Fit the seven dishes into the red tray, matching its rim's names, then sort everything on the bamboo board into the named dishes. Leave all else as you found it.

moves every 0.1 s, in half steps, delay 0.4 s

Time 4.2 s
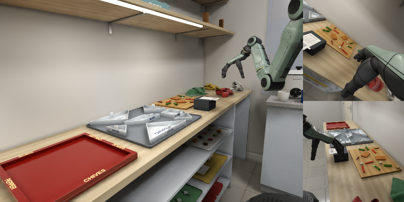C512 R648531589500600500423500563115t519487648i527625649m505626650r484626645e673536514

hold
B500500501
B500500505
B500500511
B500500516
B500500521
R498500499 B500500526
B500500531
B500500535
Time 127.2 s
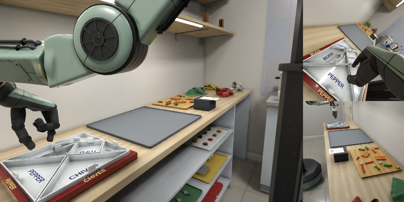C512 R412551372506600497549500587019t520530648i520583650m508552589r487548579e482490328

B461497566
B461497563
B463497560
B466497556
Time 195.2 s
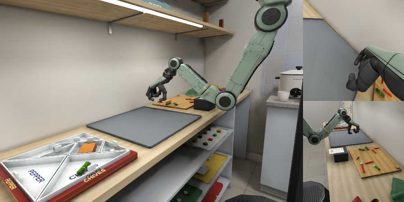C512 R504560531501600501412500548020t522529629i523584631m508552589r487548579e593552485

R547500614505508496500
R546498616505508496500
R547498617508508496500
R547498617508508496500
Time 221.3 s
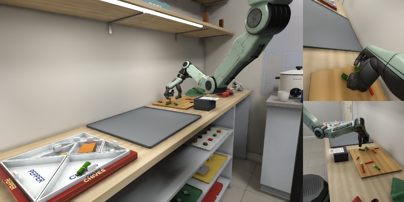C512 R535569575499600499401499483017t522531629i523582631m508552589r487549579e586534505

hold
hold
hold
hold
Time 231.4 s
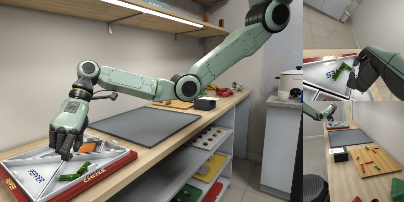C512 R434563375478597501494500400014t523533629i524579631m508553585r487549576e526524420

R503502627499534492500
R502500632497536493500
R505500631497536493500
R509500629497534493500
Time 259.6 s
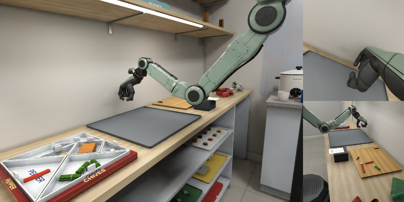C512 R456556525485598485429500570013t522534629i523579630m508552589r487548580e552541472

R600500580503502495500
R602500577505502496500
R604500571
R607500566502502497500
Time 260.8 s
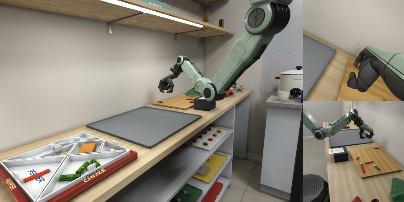C512 R524556578492600494431499573013t522534629i523579630m508552589r487548580e582542494

R613502555503502495500
R613502558
R612508557502502497500
R610518556503502495500
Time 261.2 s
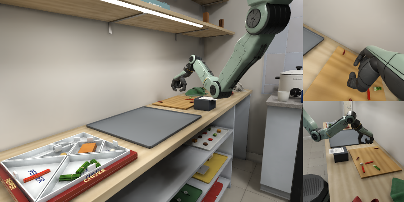C512 R549556590495600496432499573013t522534629i523579630m508552589r487548580e593540500

R603538551503502495500
R590558546505502496500
R565566533
R533562516
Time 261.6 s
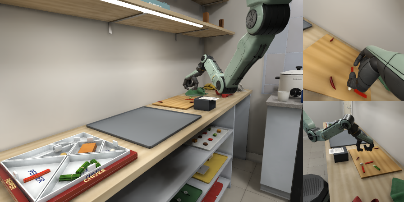C512 R575557603497600497433500574013t522534629i523579630m508552589r487548580e604535507

R511544505
R500520500
hold
hold
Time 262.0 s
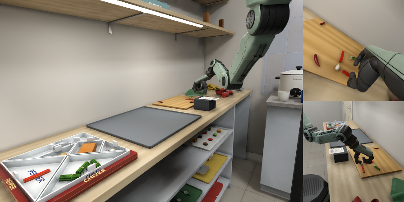C512 R594568613499600499433500575013t522534629i523579630m508552589r487548580e613530511

hold
hold
hold
R498500499
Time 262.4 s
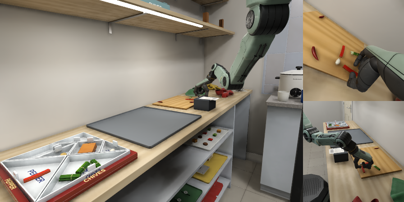C512 R596574614499600500434500575013t522534629i523579630m508552589r487548580e614531510

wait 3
R500510500t500501500i500499500
R498520499
R498522499
R500520500
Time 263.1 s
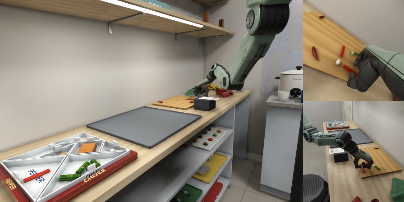C512 R596574614500600500434500575013t522534629i523579630m508552589r487548580e613531510

R500512500
R500502500501500498500
hold
Ri500500501
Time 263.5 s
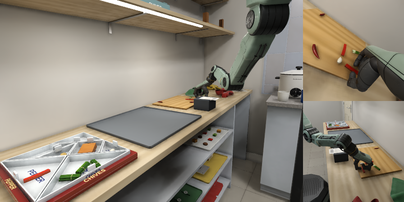C512 R596578614500600500434500575012t522535629i523578630m508552589r487548580e613532510

Rt500501500i500499501
Rt500504500i501496501
Rt500504500
R501504498t500504500i501495500
Ri500495500
hold
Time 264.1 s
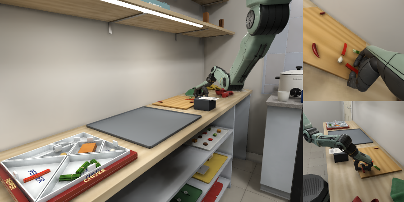C512 R596579614500600500434500575011t522535629i523578630m508552589r487548580e613532509

Rt500501500i500496501
R500502500t500498499i500500501
Rt500500498i500498499m500500499r500500498
Rt500502498m500500496r500500496
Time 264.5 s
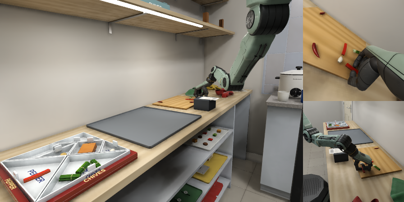C512 R596579614500600500434500575004t522539629i524572630m508552589r487548580e613532509

Rt500503499i500497499
R500496500m500500496r500500496
R500488500m500500496r500500497
R500480500t500503500m500500496r500500497
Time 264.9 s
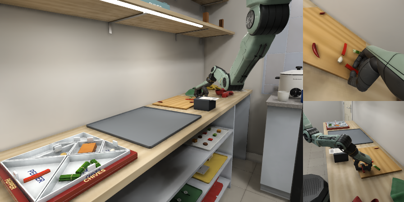C512 R596579614500600500434500575004t522538628i524570630m508552589r487548579e613532509

R500474500i500497499m500500496r500501497
R500476500
R500480500m500501498r500501498
R500490500t501503499i501496499r500501499
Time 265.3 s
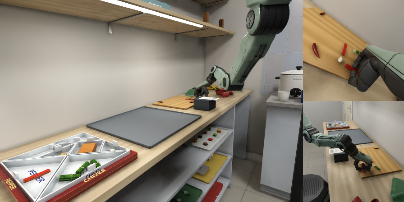C512 R596578614500600500434500575002t522540628i524569630m508553584r487548574e613532509

hold
hold
hold
R495474497
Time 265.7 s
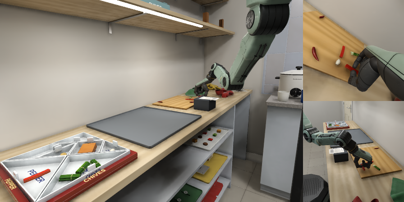C512 R596573614500600501434500575002t522540628i524568630m508553580r487549571e613532510

R486450492
R458434480499498502500
R431434463
R407450451499498502500
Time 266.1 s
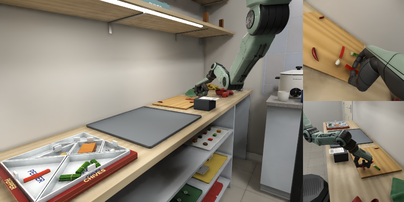C512 R596573614500600500434500575002t522540629i525568631m508554579r487550570e613531510

R392472445498498503500
R385488441498498503500
R385496441498498503500
R385500441498496503500
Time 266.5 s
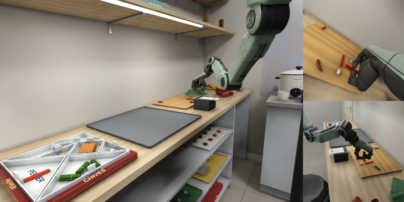C512 R587560609500600500433499574002t522540629i525568631m508554579r487550570e609532509

R387500442498496503500
R388500440498498503500
R388500440499498504500
R387500442499496504500
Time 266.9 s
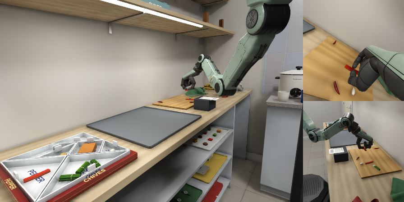C512 R563556597498600500432499573002t522540629i525568631m508554579r487550570e598539502

R387500442
R388500440499498504500
R389500439499498504500
R390500437498496503500
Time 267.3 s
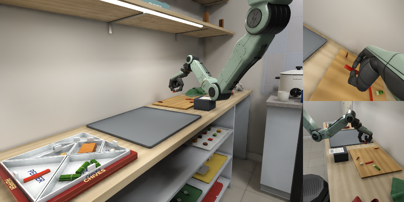C512 R537556583495600499431498572002t523540629i525568631m508554579r487550570e587543495

R391500435499496504500
R395500430499498504500
R397500424499498504500
R399500421499498504500
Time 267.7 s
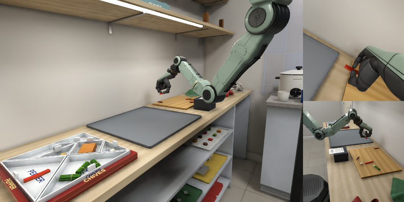C512 R512556570493600498429496571002t523540629i525568631m508554579r487550570e577544489

R403500419499498504500
R406498414499496504500
R410498412499496504500
R414500407498496503500
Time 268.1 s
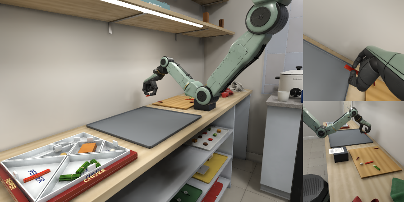C512 R488556555491600497428495569002t523540629i525568631m508554579r487550570e566544482

R419500403498498503500
R422498399499498504500
R427498395499496504500
R433500394499496504500
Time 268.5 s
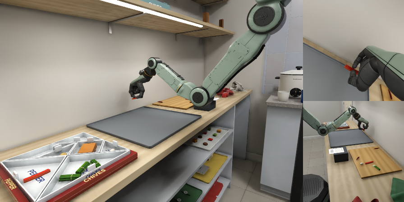C512 R467556536488599496427494568002t523540629i525568631m508554579r487550570e557543474

R437500392499498504500
R442500388499498504500
R447500384498496503500
R454500382498496503500
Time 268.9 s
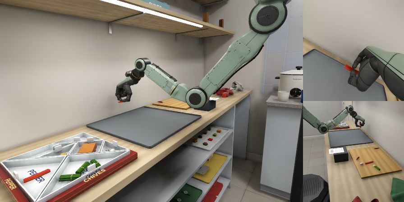C512 R449556513486599495426493566002t523540629i525568631m508554579r487550570e550543464

R458500380498496503500
R462500380499498504500
R466498378499498504500
R470500376498496503500
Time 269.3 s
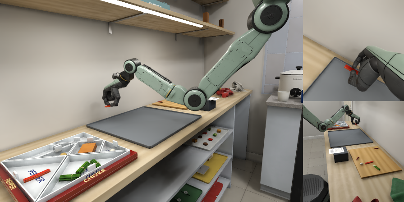C512 R436556488484599494424491565002t523540629i525568631m508554579r487550570e544542453

R476500375498496503500
R479500375498498503500
R479500375498498503500
R479500375498496503500
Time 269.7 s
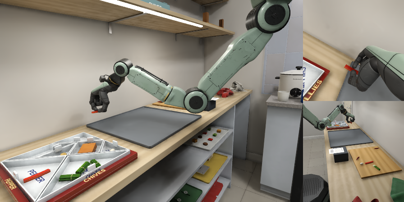C512 R427556461481598493424490564002t523540629i525568631m508554579r487550570e541541441

R477498376
R477498376498498503500
R479500375499496504500
R480500373499496504500
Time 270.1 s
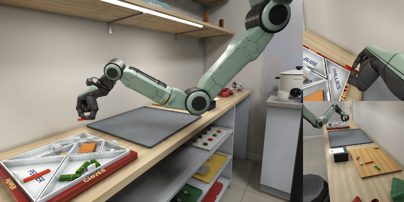C512 R422556433479597491423489562002t523540629i525568631m508554579r487550570e539539429

R479498375498498503500
R479498377498496503500
R481502381498496503500
R484510401
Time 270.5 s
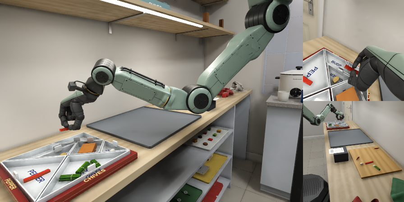C512 R417556405477597490421488560002t523540629i525568631m508554579r487550570e535533416

R488524428498498503500
R492544460
R496560488
R500564500
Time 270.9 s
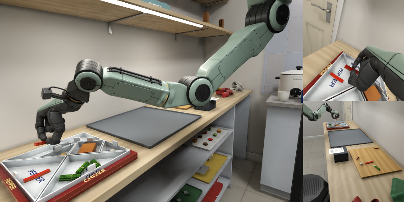C512 R413556380476596489420487559002t523540629i525568631m508554579r487550570e530523402

R500560503
R502548501
R500532500
R499516502
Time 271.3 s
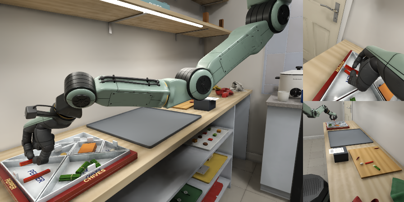C512 R410565366475596488420486558002t523540629i525568631m508554579r487550570e529517396

hold
hold
hold
hold
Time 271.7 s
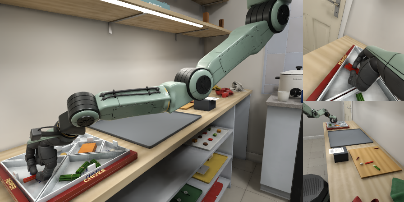C512 R410576366475596488420486558002t523540629i525568631m508554579r487550570e529517396

Ri500498499
R502498501502500501500t500501500i500499500
R500496500t500499500i500501500
R501492498500500500500
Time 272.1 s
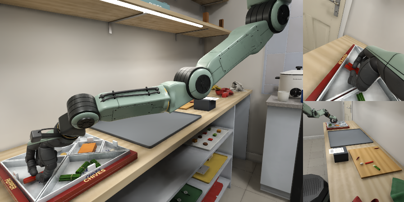C512 R410576366475596488420487558002t523540629i525568631m508554579r487550570e528517396

R501472498t500498500i500501500
R500452500t500497500i500504500m500499503r500499502
R500438500t500495500i499508500m500499506r500499505
R502434504t500497500m500500507r500499507
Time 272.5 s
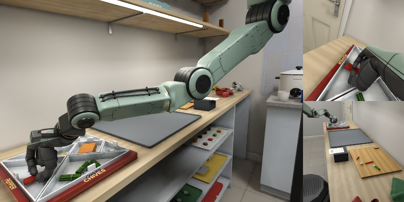C512 R410576366475596488420486559002t523540629i525568631m508554579r487550570e529517396

R506438516t499499500m500500506r500499506
R513448534501504498500t499501500m500500504
R525472562500506497500m500500503r500500502
R535490586498508499500t500501500
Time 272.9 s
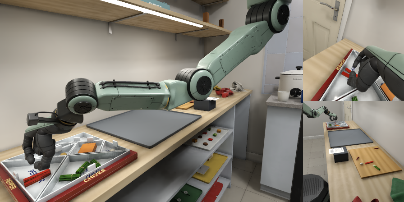C512 R410565366474596488420486559008t523536629i524574631m508552583r487549574e529518396

R542500603498510499500r500500501
R545500613500510497500
R548502615500512497500
R547502617500512497500
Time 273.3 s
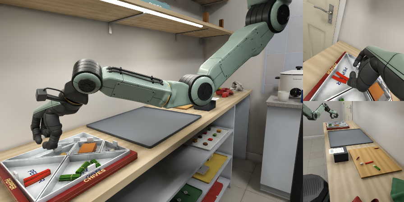C512 R415556376475596489422487561010t522536629i524577631m508553589r487548579e531523400

R547504617500512497500
R548502620500512497500
R548502620500512497500
R548502620500512497500
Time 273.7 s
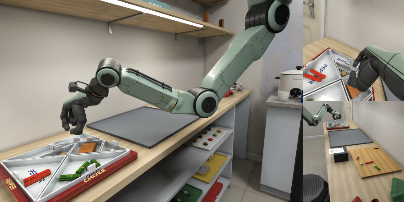C512 R425555401474596489427488567009t522537629i524577631m508553589r487548579e539537412

R551502619500512497500
R552502617500512497500
R554502614500512497500
R557500614500512497500
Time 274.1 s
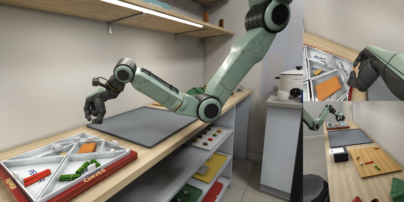C512 R435555427474596490433489573009t522537629i524577631m508553589r487548579e547545423

R559500610500512497500
R563502608500512497500
R566502608501512498500
R567500606500512497500
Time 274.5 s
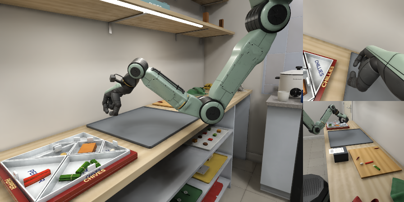C512 R447556452475596492439491579009t522537629i524577631m508553589r487548579e554551434

R569500603500512497500
R572500600498510499500
R577502599498510499500
R577500599501512498500
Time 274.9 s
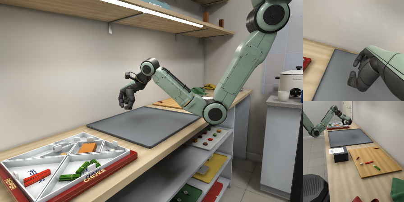C512 R461556477475597493447492584009t522537629i524577631m508553589r487548579e562555442

R579500595500512497500
R581500594498512499500
R585500592498512499500
R587500591500512497500
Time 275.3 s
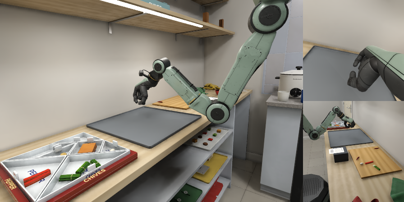C512 R476556496475597493452494588009t522537629i524577631m508553589r487548579e570557450

R588500587501512498500
R589500585501510498500
R592500585498510499500
R593500583498512499500
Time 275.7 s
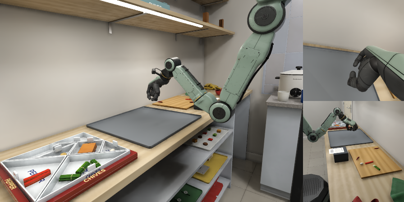C512 R496556520475597494461496592009t522537629i524577631m508553589r487548579e577559456

R594500581500512497500
R594500581500512497500
R595500580498512499500
R597500581498512499500
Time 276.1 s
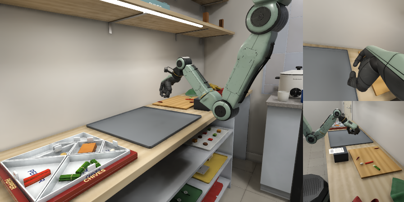C512 R517556539475597495469497595009t522537629i524577631m508553589r487548579e584559462

R596502583501512498500
R594506581501510498500
R593512580498510499500
R591524576498512499500
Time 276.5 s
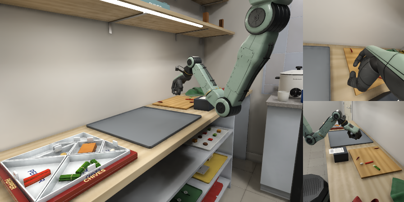C512 R538556557475597496477499597009t522537629i524577631m508553589r487548579e590557470

R581544569501510498500
R569564559501508498500
R545566537501506498500
R520558517503504500500
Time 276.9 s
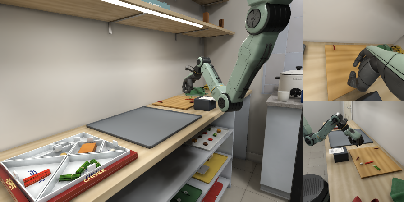C512 R559558576476597496485500599009t522537629i524577631m508553589r487548579e596554479

R504536505
R498514499
hold
hold
